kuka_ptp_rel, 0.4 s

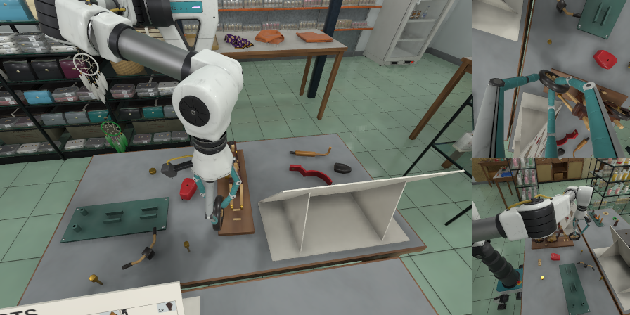R joints 99 6 -107 69 103 -78 -106, 668 41 964, -1 0 -100, -97 23 1, 32, tips 0 -36 200, 13 8 202, -14 8 202. Torso joints 392. Base. Camera 961 45 1411, -71 10 -69, 14 99 0

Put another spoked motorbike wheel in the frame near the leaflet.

PTP_REL {A1 -2.30, A2 -3.42, A3 0.92, A4 -2.52, A5 -1.89, A6 0.21, A7 -2.97}
GRIP(16.6)
